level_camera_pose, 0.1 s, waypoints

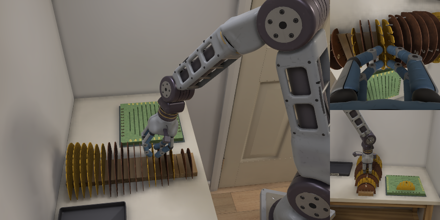R -36 756 708, -28 96 -4, -95 -29 -11, 7, tips 18 -12 146, 18 11 146, -18 12 147, -18 -11 146. Base. Camera 854, 0 64 77, 100 0 0
R491689427472596496405471489007t500500500i500500500m500500500r500500500 B500500500

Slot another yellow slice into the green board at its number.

R491690427t500500501
